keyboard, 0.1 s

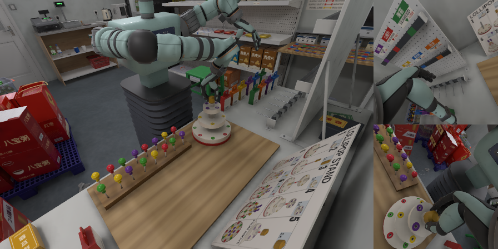R 78 375 665, 22 96 -14, -83 26 49, 20, tips 11 21 104, 19 54 106, 3 53 105. L 235 220 805, 0 100 0, -96 0 28, 81, tips 13 10 103, 18 -89 104, 3 -90 105. Base. Camera 577, -4 61 79, 100 7 0

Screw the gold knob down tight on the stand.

R> d1 e12 x15
